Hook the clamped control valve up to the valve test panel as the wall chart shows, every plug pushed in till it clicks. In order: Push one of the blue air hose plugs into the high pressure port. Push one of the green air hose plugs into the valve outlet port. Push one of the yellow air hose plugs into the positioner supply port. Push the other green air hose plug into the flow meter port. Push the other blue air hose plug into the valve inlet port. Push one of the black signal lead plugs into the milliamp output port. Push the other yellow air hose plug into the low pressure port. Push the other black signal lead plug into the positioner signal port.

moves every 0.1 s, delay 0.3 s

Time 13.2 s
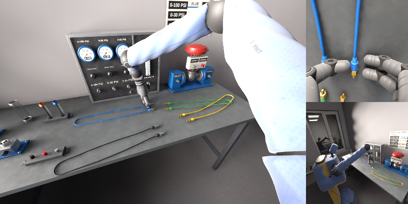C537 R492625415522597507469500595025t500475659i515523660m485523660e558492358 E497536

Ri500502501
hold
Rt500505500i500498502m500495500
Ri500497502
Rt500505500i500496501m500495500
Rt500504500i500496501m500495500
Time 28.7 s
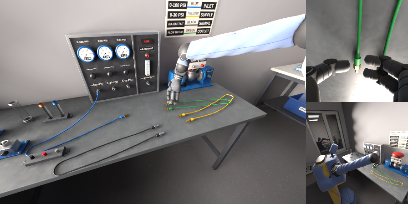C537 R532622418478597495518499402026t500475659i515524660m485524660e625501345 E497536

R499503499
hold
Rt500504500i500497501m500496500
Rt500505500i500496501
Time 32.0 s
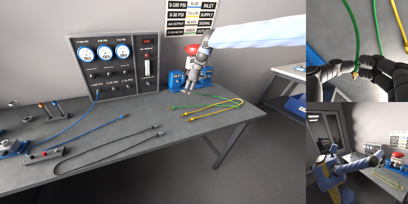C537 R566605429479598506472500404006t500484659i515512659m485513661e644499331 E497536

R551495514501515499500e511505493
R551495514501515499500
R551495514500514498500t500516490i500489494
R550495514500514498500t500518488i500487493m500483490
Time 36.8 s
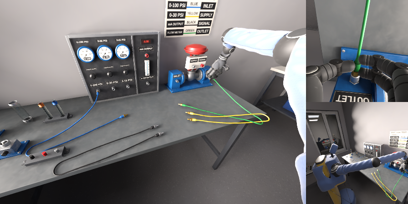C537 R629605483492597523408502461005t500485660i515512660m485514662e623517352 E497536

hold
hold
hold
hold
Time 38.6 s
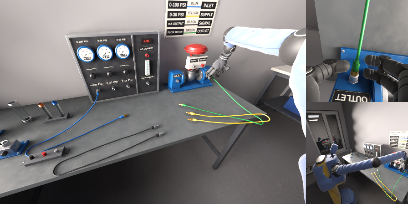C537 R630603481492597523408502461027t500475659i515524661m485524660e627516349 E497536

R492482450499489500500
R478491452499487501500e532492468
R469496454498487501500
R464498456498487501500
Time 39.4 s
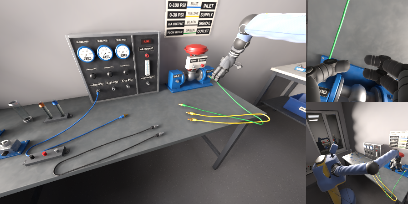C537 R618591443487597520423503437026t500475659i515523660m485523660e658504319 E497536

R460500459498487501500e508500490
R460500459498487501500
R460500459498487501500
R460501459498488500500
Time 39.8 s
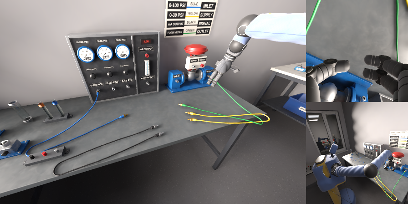C537 R602591426484597517435502424026t500475659i515523660m485523660e664504313 E497536

R461501459498488500500e503500496
R460502459499487501500e502499496
R460503459499487501500
R462511461498486501500
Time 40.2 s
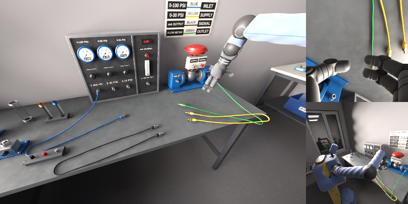C537 R586592409482597513449502414026t500475659i515523660m485523660e666503310 E497536

R465521465498486501500
R474528474498487501500
R486529486499491500500e500511507
R494523495499495500500e500507505
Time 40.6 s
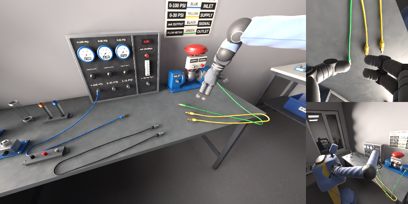C537 R571597393479598508467501406026t500475659i515523660m485523660e666504310 E497536

R497510498
R499502498500499501500
hold
hold
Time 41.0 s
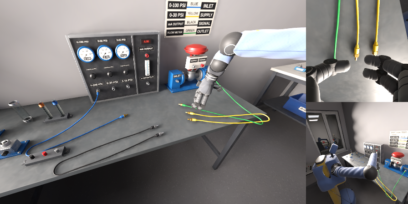C537 R567606390479598505476500403026t500475659i515523660m485523660e665506312 E497536

R498508500500501500500
R497519501
R498526501500502500500
R498526501500502500500
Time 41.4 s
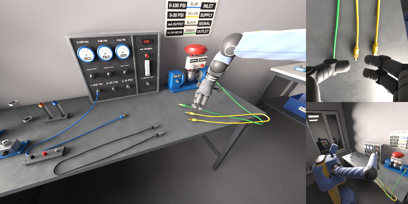C537 R567607390478597506476500403026t500475659i515523660m485523660e666507312 E497536

R498524500
R499520500e500509504
R500513502
R501506506
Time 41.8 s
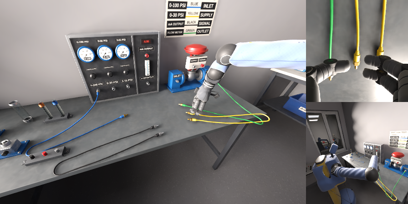C537 R566618390478597505474499404026t500475659i515523660m485523660e666512315 E497536

R502503507
R502503506
R500504504
R499504501
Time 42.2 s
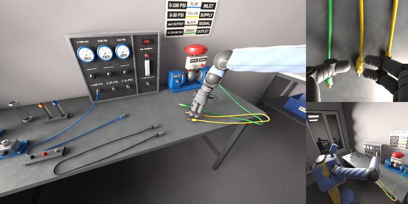C537 R567624393478597505474500403026t500475659i515523660m485523660e665514317 E497536

hold
hold
Rt500504500i500497501m500496500
R500500499t500505500i500496501m500495500
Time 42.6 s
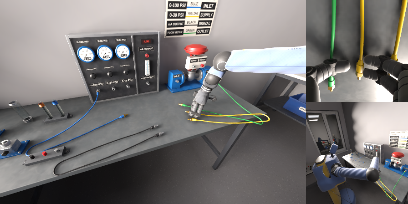C537 R567625394478597505474500404025t500475659i515523659m485523660e665515318 E497536

Rm500495500
R499500499t500504500i500496501m500495500
Rt500503500i500496501m500495500
Rt500503500m500495500
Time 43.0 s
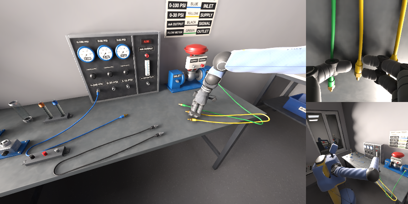C537 R567626394478597506474500404017t500479659i515519659m485519660e665515318 E497536

Rt500504500i500497502m500495500
Rt500504500i500497502m500495500
Rt500499499i500497501m500500499
Rt500498499i500496501
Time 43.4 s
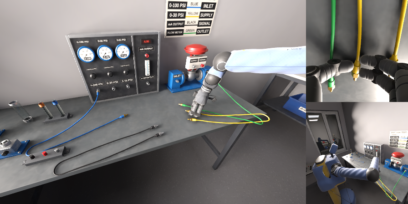C537 R567626394479598506474500404010t500482659i515515659m485514661e665515318 E497536

Ri500496501
Ri500496501
Ri500496501
Ri500496501
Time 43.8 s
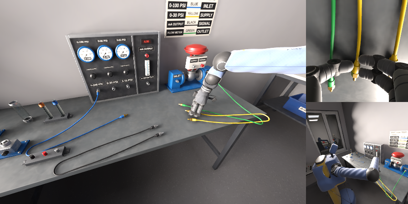C537 R567626394479598506474500404009t500481659i515511659m485514660e664515318 E497536

Rt500502499i500501500
Rt500510495i500495497m500494497
Rt500517491i500490494m500488494
Rt500515492i500490495m500489494
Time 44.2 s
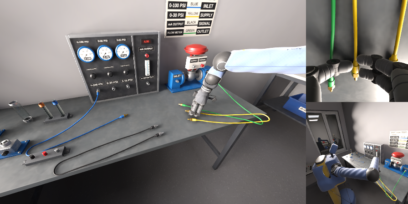C537 R567625394479598506474500404009t500480659i515508660m485514660e664515318 E497536

Rt500512494i500491496m500489495
Rt500513493i500490495
Rm500488494
Rt500514492i500489494m500487494
hold
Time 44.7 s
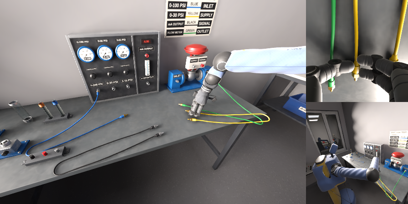C537 R567625394478597506474500404006t500483658i515509659m485515660e665515318 E497536

R499498499500501500500
R499485499500503500500t500516491i500488494m500486493
R500469500500505500500i500487493
R504456505500508500500m500485492e501483491
R508452511500511499500t500516490e499481492
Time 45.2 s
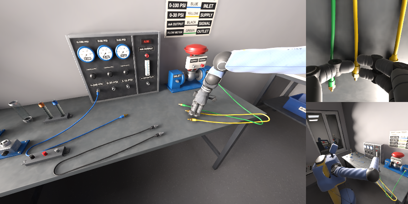C537 R567625394478597506472500404006t500483658i515509659m485515661e665515318 E497536

R513455519500515499500t500518489i500486492m500484491e497483495
R517460526500517499500i500485492m500483491
R521465531500517499500t500519488i500485491m500483490
R522469532500517498500i500484491m500482490
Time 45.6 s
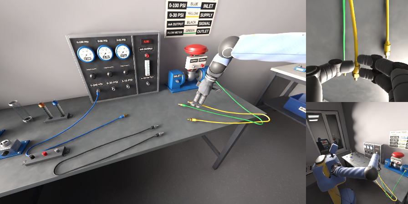C537 R571605399480597510457500410005t500484659i515509660m485515661e665507314 E497536

R522471533500518498500t500520487
R522470533500518498500e488487507
R522471534500518498500t500521486i500483490m500481489e485486509
R519472536500518498500e480480511
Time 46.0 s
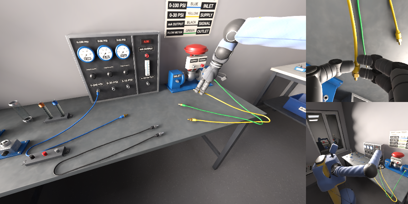C537 R581592413484598514435500424005t500484659i515508660m485515661e662503315 E497536

R515476540500518498500t500522485i500482489m500480488e473477515
R510478544501516498500e468480521
R502484547501514498500e464489528
R495489547501512499500e462496532
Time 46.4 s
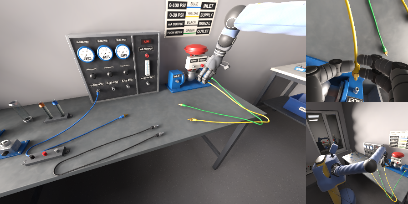C537 R589582427488598516419500441005t500484659i515508660m485515661e656497318 E497536

R491495540501509499500e465500530
R491497529501505499500
R493498515
R497499504501501499500
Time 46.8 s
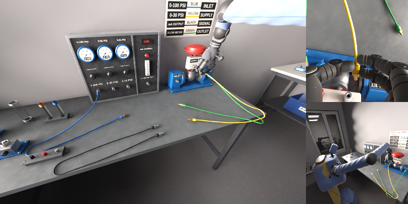C537 R590577446493598518409501458005t500484659i515508660m485515661e641490328 E497536

Rt500519488i500484491m500482490
Rt500516490i500487492m500484491
R498498499501500500500
R497498501501501500500t500517490
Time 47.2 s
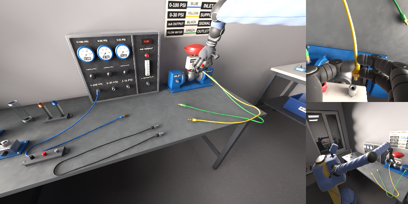C537 R588577452494598518408502461005t500484659i515508661m485515661e634490334 E497536

R497497502500502501500
R497497503500503501500
R498497503501503501500
R498497503501503500500
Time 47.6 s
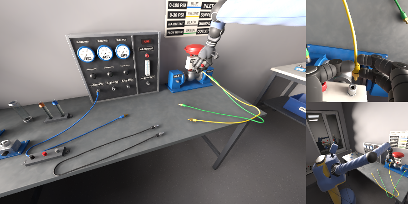C537 R587576453494598519407501462005t500484659i515508661m485514662e634490334 E497536

R498497502500503500500
R497497503500503501500
R498498503501503501500
R498498503
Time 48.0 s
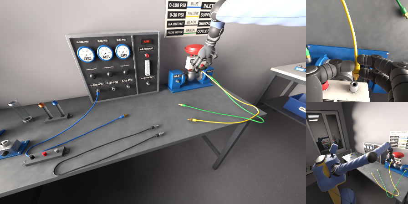C537 R587576455494598520406501467005t500484660i515508661m485514662e633491335 E497536

R497498503
R496497504
R497497505
R498497505
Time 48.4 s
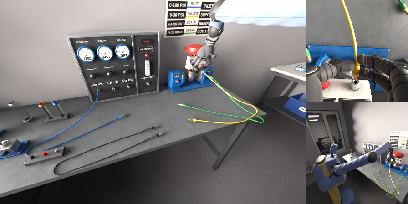C537 R586576456493598521405500469005t500484660i515508661m485514662e632491335 E497536

R497498504
R497498504
R496498505t500519488i500485491m500484491
R496498506t500521486i500483490m500482490
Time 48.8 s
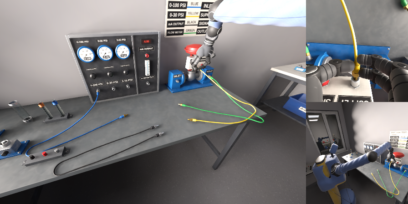C537 R586576459493598521405500469005t500484660i515508661m485514661e630491337 E497536

R496498505t500523484i500482488m500480488
R497498505
R496498506i500482488
R496498508
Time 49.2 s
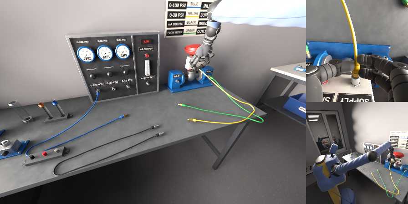C537 R585575461493598521405500469005t500484660i515508661m485514661e627492339 E497536

R496499507
R499498499
R499498499500500500500
hold
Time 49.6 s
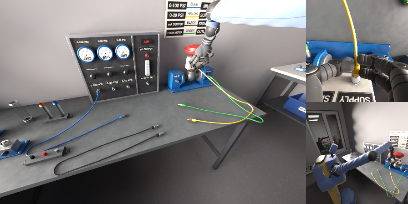C537 R585575463493598521405500469005t500484660i515508661m485514661e626492341 E497536

hold
hold
hold
R498498499
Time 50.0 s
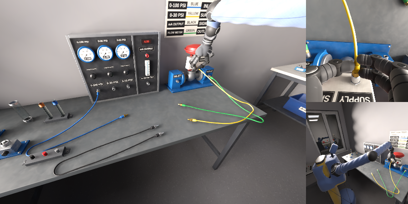C537 R585575462493598521405500469005t500484660i515508661m485514661e627492340 E497536

R499499498t500518488i500487491m500485491
Rt500505495i500501496m500497495
Rt500494498i500513498m500507498
Rt500491499i500515499m500510499
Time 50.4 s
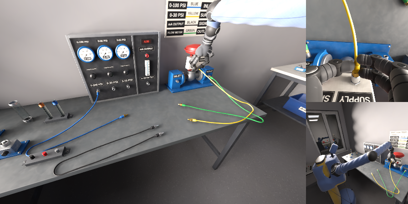C537 R585575462493598521405500469005t500484660i515508661m485514661e627492339 E497536

Rt500489501i500514500m500511501
Rt500494501i500507501m500505501
Rt500499500i500501500
R499498498i500499500
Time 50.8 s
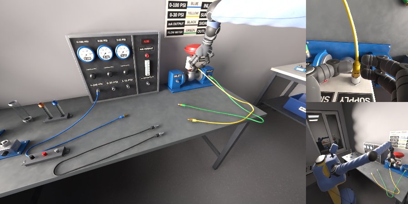C537 R585576462493598521405500469023t500476658i515522660m485522660e627492339 E497536

R500498498
hold
hold
hold
R502487488
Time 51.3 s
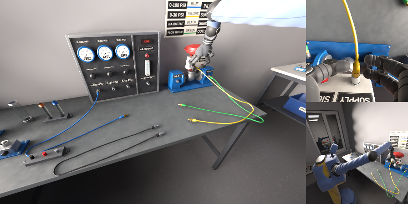C537 R585575461493598521405500469026t500475658i515524660m485524660e627492339 E497536

R506477476500499500500
R511475462500498500500e522480472
R513484453500496500500e529482466
R511494449500493500500e537494465
R507504450499490500500e537505470
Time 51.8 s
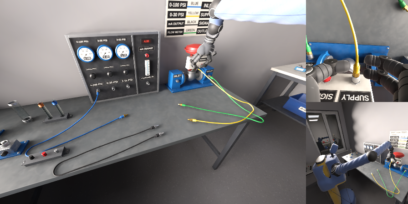C537 R587571457493598521405500469026t500475658i515524660m485524660e631490335 E497536

R495511456499486500500e529508478
R483516464499483500500e519509487
R474517472499481500500
R470518478499481500500
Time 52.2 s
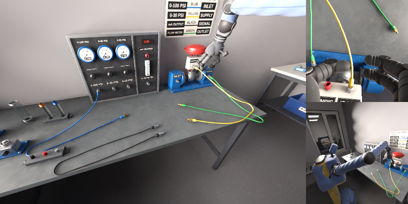C537 R591568437492597521408501460026t500475658i515524660m485524660e646485320 E497536

R469519482499481501500
R469519484500482501500
R470519484500482501500
R469519484500481501500
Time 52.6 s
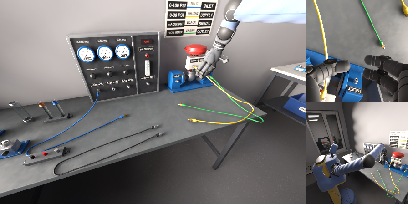C537 R582576425487598518422501438026t500475658i515524660m485524660e652488316 E497536

R469520485500481500500
R470524485500482500500
R473531486500482501500
R479537489500483501500
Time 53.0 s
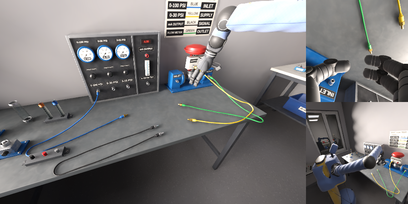C537 R568586417482597513444501417026t500475658i515524660m485524660e650492320 E497536

R487536493500488501500
R494528497500493501500
R498515498
hold
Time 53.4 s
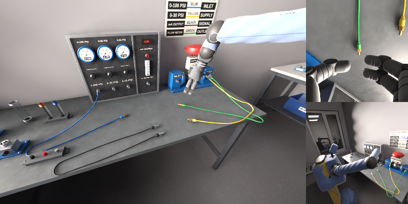C537 R559598413480598508465501406026t500475658i515524660m485524660e649496325 E497536

hold
hold
hold
hold
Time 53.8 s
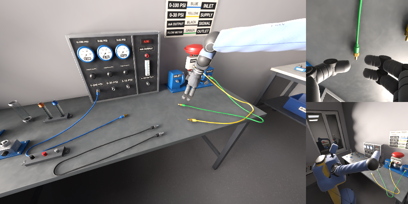C537 R557607412478597507471500404026t500475658i515524660m485524660e649500326 E497536

R500499500
hold
hold
hold
R499508499
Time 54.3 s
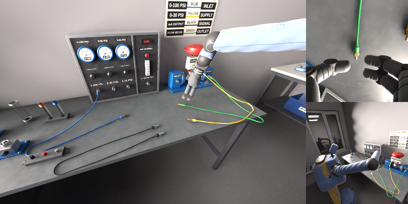C537 R557607412478597507471500404026t500475658i515524660m485524660e649500327 E497536

R500519500500499499500e499508506
R500526500e499511507
R500527500e500514507
R500524500e501515506
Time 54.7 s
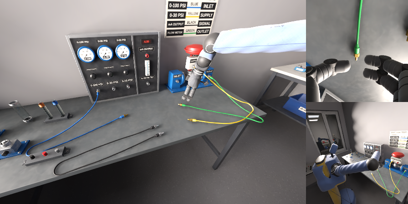C537 R557609412478597507471500404026t500475658i515524660m485524660e649501327 E497536

R500520499e501513505
R499515498e501510504
R499510499
R499507499
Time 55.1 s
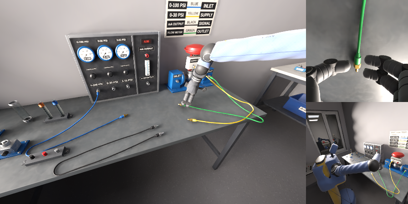C537 R558620413479598506472500404026t500475658i515524660m485524660e649505330 E497536

R499505499
hold
Ri500500501
Rt500504500i500496501m500495500
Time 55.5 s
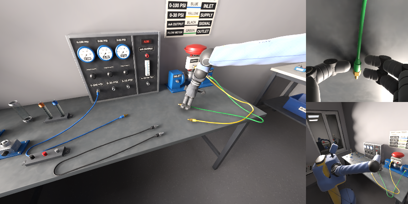C537 R558626413479598506472500404026t500475658i515523659m485524660e649508331 E497536

R499500499
Rt500504500i500496501m500495500
Rt500503500i500496501m500495500
Rt500503500i500496501m500495500
Rt500503500m500495500
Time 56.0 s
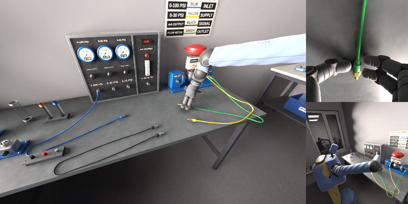C537 R558626413479598506472500404020t500478658i515520659m485520660e649508331 E497536

Rt500504500i500497501m500495500
Rt500504500i500497501m500495500
Rt500499500i500497502m500500499
Ri500500501m500501499
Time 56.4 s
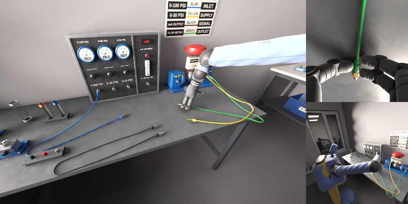C537 R558626413479598506471500404011t500482659i515515659m485515660e649508331 E497536

Rt500508495i500496498m500493496
Rt500517491i500490495m500486493
Rt500521487i500485492m500481490
Rt500520487
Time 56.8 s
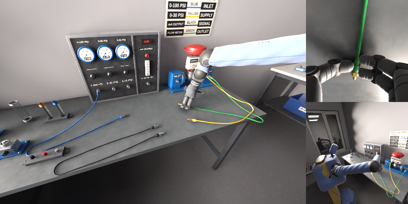C537 R558626413479598506472500404010t500481659i515513659m485514660e649508331 E497536

Rt500520486
Rt500521486m500480489
hold
Ri500485492
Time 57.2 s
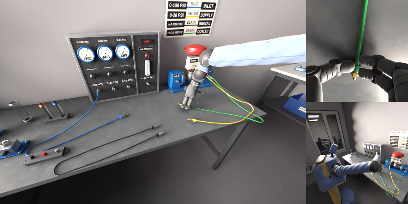C537 R558626413479598507472500404006t500484659i515512658m485514661e649508331 E497536

hold
R499491499500501500500
R498475499500504500500
R491460499500508500500t500520486i500486492m500481489e497484495
R478453498500513500500t500517489i500488494m500483491e489479499
R465458498500516499500m500484491e481481507
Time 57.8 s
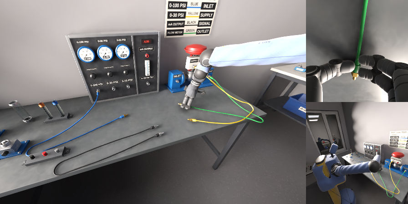C537 R558625413479598507471500404006t500484659i515512659m485513661e649508331 E497536

R456471499500518499500t500519488i500487493m500482490e472485516
R451481500500519499500t500521486i500485492m500480489e467488521
R448486499500519499500t500522485i500484491m500480488e463491523
R447488498500519499500e460492524
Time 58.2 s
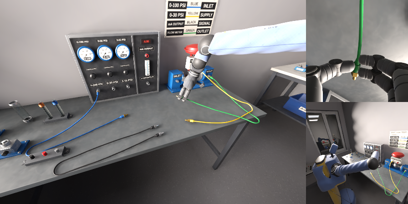C537 R550608412480597511455501411006t500484659i515512659m485513661e645500330 E497536

R446489499500519499500m500479488e457492523
R447490504500519500500e453493524
R448493511499519500500e449497525
R453498522500518500500e446502526
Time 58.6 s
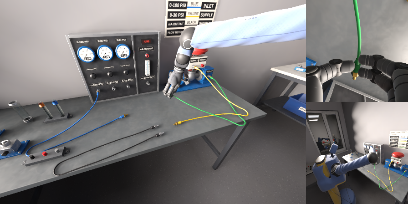C537 R529602412486598515432501427006t500484659i515512659m485513662e630494339 E497536

R460504534500515500500e448508525
R471506538500511500500t500521486i500486492m500481488e456511521
R482507534501508500500t500522484i500484491m500479487e468512516
R491505523e481509510
